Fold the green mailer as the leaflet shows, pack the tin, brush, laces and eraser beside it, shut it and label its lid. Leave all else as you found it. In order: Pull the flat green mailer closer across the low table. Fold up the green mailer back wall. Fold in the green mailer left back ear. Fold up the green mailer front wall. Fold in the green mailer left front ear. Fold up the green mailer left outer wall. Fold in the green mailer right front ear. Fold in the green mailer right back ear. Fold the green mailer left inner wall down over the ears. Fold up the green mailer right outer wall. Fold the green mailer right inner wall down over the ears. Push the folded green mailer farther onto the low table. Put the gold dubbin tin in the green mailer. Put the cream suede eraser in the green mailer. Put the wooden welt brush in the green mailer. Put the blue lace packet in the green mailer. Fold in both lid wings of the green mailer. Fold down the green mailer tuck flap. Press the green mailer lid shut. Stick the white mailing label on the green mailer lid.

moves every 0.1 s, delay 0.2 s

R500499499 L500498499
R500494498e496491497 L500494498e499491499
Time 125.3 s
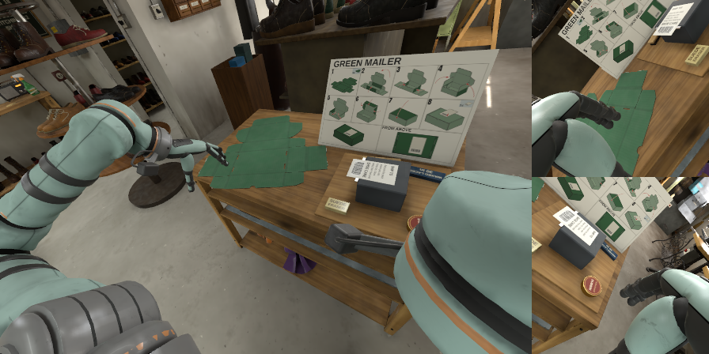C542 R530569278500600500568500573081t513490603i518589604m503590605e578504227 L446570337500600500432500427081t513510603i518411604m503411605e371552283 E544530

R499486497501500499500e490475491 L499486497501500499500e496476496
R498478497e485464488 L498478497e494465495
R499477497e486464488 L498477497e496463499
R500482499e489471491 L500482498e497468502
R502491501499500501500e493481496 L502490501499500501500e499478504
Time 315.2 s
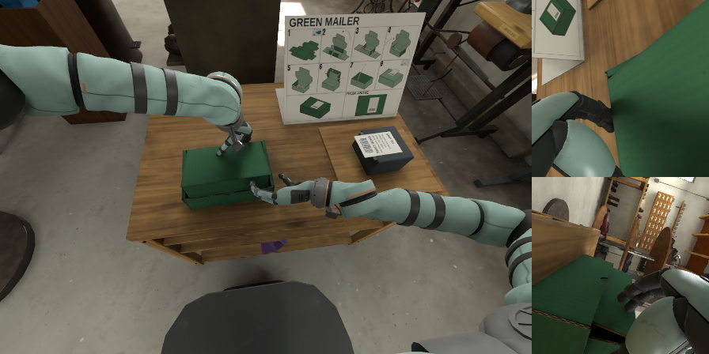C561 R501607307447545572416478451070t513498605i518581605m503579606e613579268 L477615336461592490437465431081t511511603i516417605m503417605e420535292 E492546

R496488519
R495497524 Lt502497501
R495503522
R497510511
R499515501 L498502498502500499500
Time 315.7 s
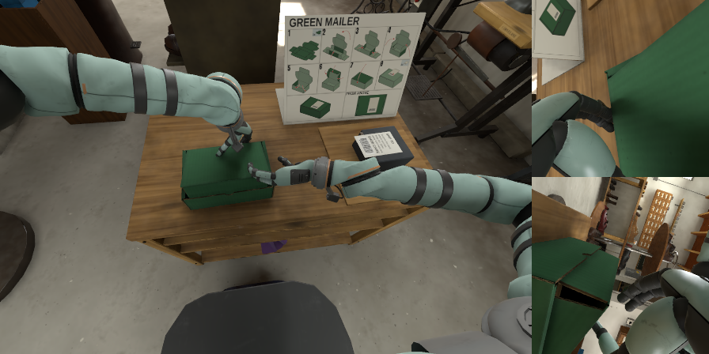C561 R499602317447545572416478451070t513498605i518581605m503580606e611573276 L477615336461592490437465431081t511512603i517417605m503416605e420535292 E492546

R500516495 L498503497508500500500
R500516494i500500501 L498503497515501502500
R499515496 L498502497517501502500
R499514497 L498501497517501502500
R500512497 L499501498515501501500e500502500
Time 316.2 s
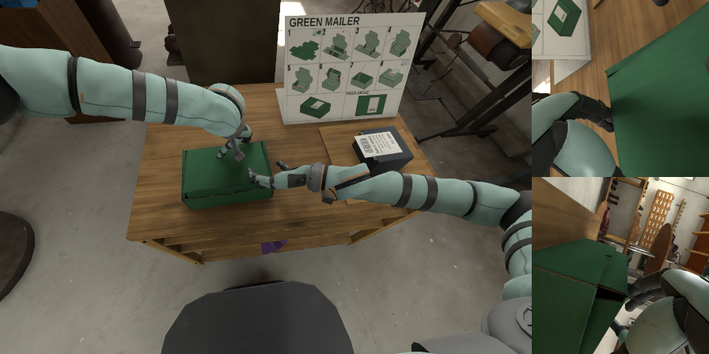C561 R500611316447545572416478451070t513498605i517581605m503580606e609578274 L477615336459591505438476426081t512511603i517417605m503416605e420534292 E492546

R500510498 L499501498512501501500
R499505499i501499500 L499500499507501501500t501496502i501499501m500498500
L499501499503501500500i501497500
Li500499500
Lt501494502i500507500m500504500
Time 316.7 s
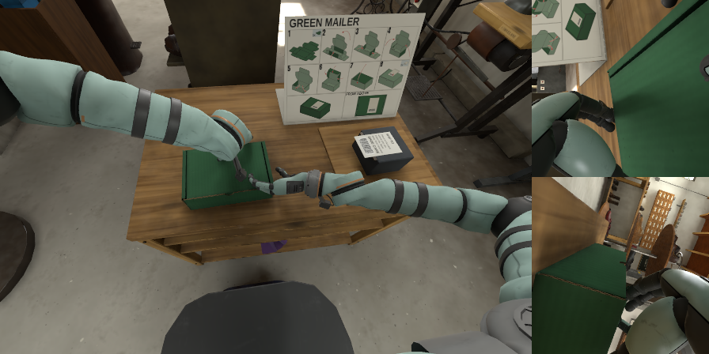C561 R500616316446545572416478451070t513498605i517581606m503580606e609581273 L477616336457588521438487423081t512510603i518414605m503415605e420534292 E492546

R499499499 Lt501488503i500510501m500506500
Lt501481504i500513501m500508500
R500497499
R506489499 Lt501488503i501505500m500501500
R512482499500501501500t500502500i500499500m500499500 L499499500t502492502i501502500
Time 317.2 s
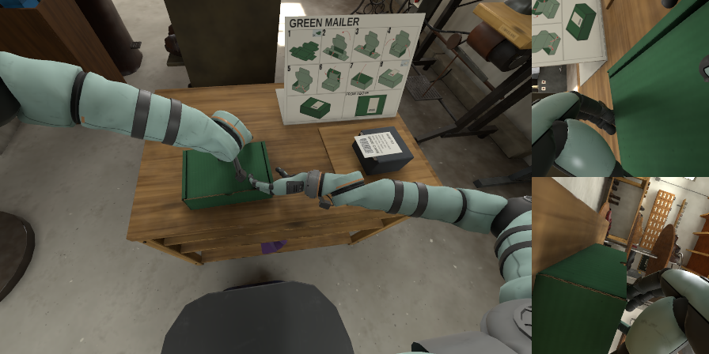C561 R500616316447545572416478451070t513498605i518580606m503580606e609580273 L477616336457588520438487423070t511505605i517423606m503422605e420534292 E492546

R517482499498505504500t500505501i500498500 L498491501t502495501i501501500
R521486499497510507500t500502500i500499500 L497482502501502499500t502496501i501500500m500499500
R520491499497513510500t500502500i500499500 L492480500500505498500t501500500i500498500m500498500
R518496499497514511500t500508500i500495500m500497499 L487483496499508497500t500504499i500495500m500498500
R517499500497515511500t500501500i500498500m500497500 L483490494499510496500i500498500m500499500
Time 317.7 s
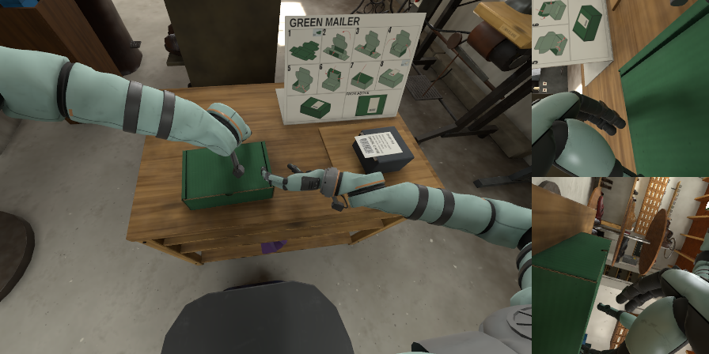C561 R510608315452543576413468463066t513501605i518579606m503580606e616582260 L476610337459588522435488425066t513501606i518423606m503421605e417531290 E492546

R517500501496515511500t500504500i500497500 L482495494498511496500t500497501i500504500m500504500
R517500501496515511500t500499499m500498500 L483496494498511496500t500498499i500502499m500502500
R517500501496515511500t500502500 L484496494498510496500i500502499m500504500
R517499500497515511500t500509500i500493500m500495500 L483496494498510496500
R517499500497515510500t500502500i500497500 L483497494498510497500t500498499i500504500m500505500
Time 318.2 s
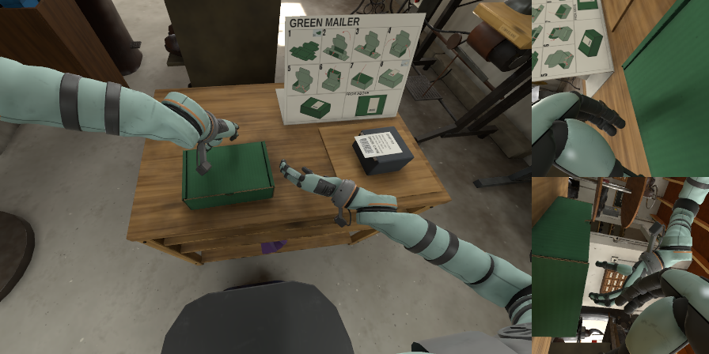C561 R520608317465541584415448490058t513505605i518574606m503576605e612598236 L468607334470592526421491440064t513500605i518424605m503423605e402529284 E492546

R517499501496515510500t500503500m500498500 L483497494498510497500t500496500
R517499501496515511500t500499500i500499500m500498500 L483497493498511496500t500495500i500505500m500505500e485491487
R517500501496515511500t500502500 L484496493498511496500t500495500
R516499501496515510500t500507499i500495499m500497499 L484496494498510497500t500495500i500505500m500505500
R516499501496515510500t500500499i500500499m500499500 L484497494498510497500t500495500
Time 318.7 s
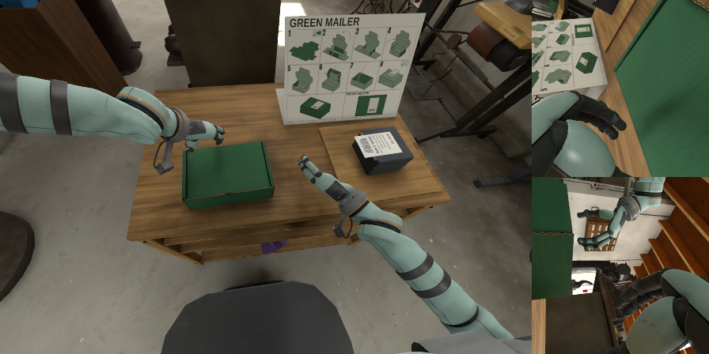C561 R530609318481542589428432517049t513509605i518570606m503571605e598609216 L459606331482594528410495457054t513496604i518429605m504429605e392525276 E492546

R517499501497515511500t500506500i500495500m500496500 L484497494498510496500t500495500i500505500m500505500
R517498501497515511500t500498500i500499500 L484496494499510496500t500495500
R517498501496514510500t500501500i500498500m500498500 L484496495499511497500t500495500i500505500m500505500
R517498501496514510500t500499500m500498500 L484497494498511497500t500495500
R517499501496515511500t500501500i500498500m500497500 L485497493498510496500t500496500
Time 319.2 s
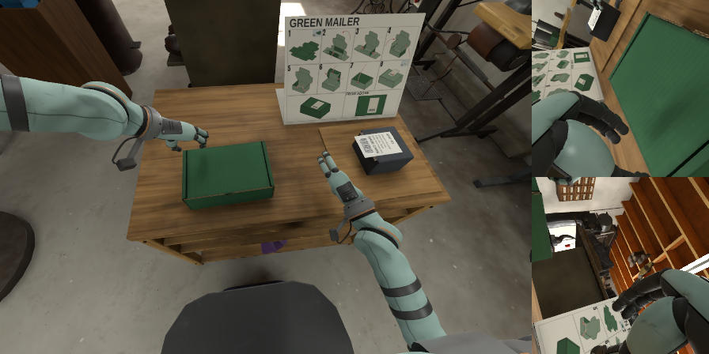C561 R540609319496547588451422539041t513513604i518566605m503567605e577615203 L450604329494596527403501475040t513488604i518435605m504436606e385524270 E492546

R517499501496515511500t500503500m500499500 L491497496499507497500t500499500
R516498501496514510500t500510499i500494500m500497500 L498498498t500494499i500505499m500503499
R511498501498509506500t500503500i500499500m500499500e480501500 Lt500498500i500501500m500500499
Rt500498500e508500502 Lt500496500i500502500m500501500
Re518500503 Lt500501500i500498500m500499500
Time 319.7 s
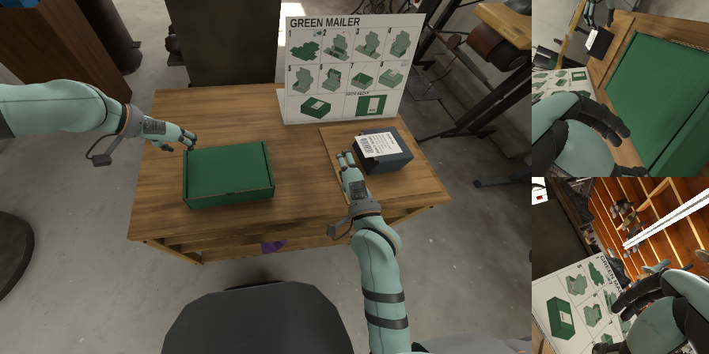C561 R549609320508553584476419553031t513519604i518562605m503564605e557617199 L447604327500597526401504485030t513483604i518440605m504439605e380531265 E492546

Re519500504 Lt500501500i500498500
Re520500504 Lm500499500
Re522499505
Re524498506
Re528497508
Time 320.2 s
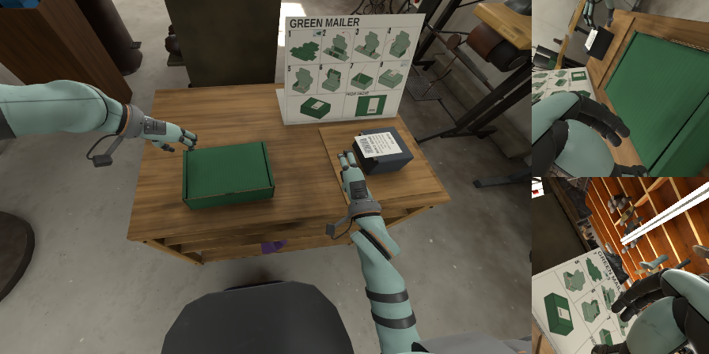C561 R549609320508553584476419553036t513515604i518564605m503564605e568617200 L447604327500597526401504485032t513483604i518438605m504438605e379531265 E492546

R501499499t500501500i500499500m500498500e531496510
R507499500499505504500t500504500i500498500m500499500e515499507
R514499501497511508500t500501500i500499500e496502503
R516498501496513511500t500502500i500499500m500499500e487504503
R517498501496514511500t500508499i500495499m500497499e489505505
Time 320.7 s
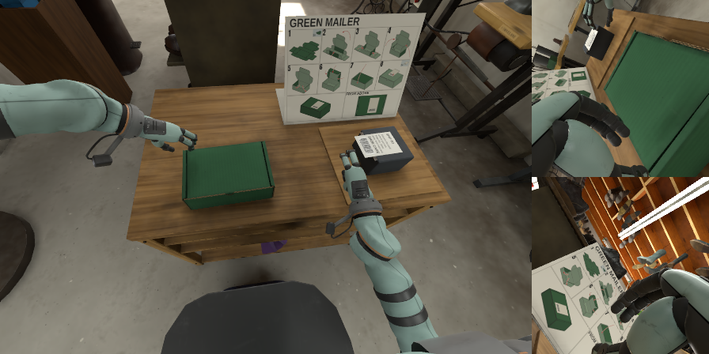C561 R552609320512555583486419556033t513517604i518562605m503563605e577616203 L446604327500597526401504485032t513483604i518438605m504438605e379531265 E492546

R519499502496515510500t500502500i500497500m500497500e494505509
R520499503496514510500t500504500i500498500e499504512
R522501504497510508500t500498501i500501501m500500501e504502510
R523504505498506504500t500502500i500499500m500499500e507500507
R516503503t500498500i500500501
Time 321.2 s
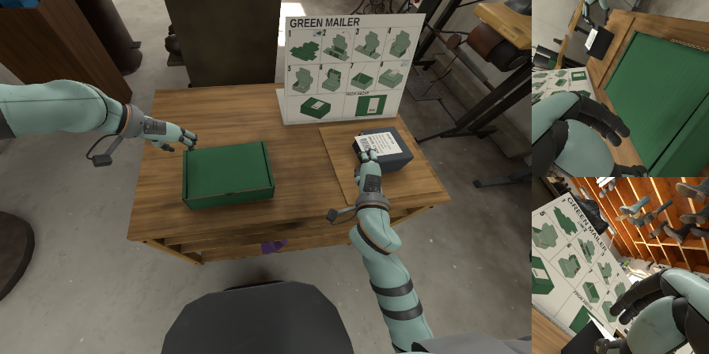C561 R564610322520564574516423562027t513521604i518560605m503561605e575617206 L447604327500597526401504485032t513483604i518438605m504438605e379531265 E492546

R507501501
hold
Ri500500499
hold
hold
hold
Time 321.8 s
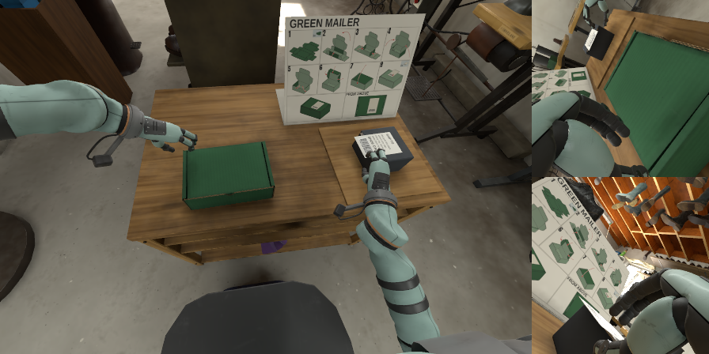C561 R567611323521565573517424562028t513519604i518559605m503560605e577617207 L447604327500597526401504485032t513483604i518438605m504438605e379531265 E492546

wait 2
R502501509t500501500i500501500
R505503518t500505500i500498500m500499500
R506503521t500502500i500499500m500498500
R505501519t500501500m500499500
R503499510t500505499i500497500m500498500 L501498499
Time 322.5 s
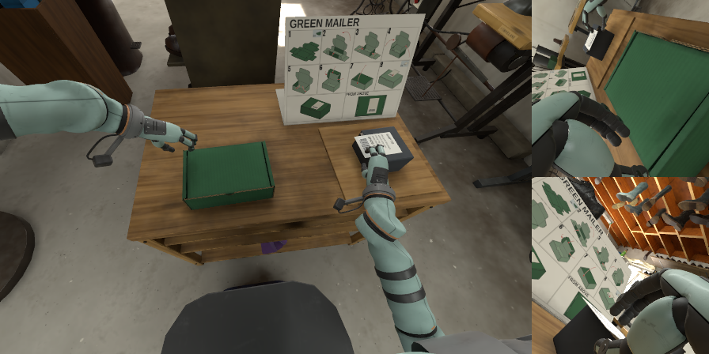C561 R569613329521565573517424562024t513522604i518558605m503559605e577618213 L447604327500597526401504485032t513483604i518438605m504438605e379531265 E492546

R501499502t500501500i500501500m501500500
Rt500504500i500498500m500499500
R500498499t500500501m500498500
Rt500503500i500497500m500495500
Rt500504500i500496500
Rt500504500m500495500
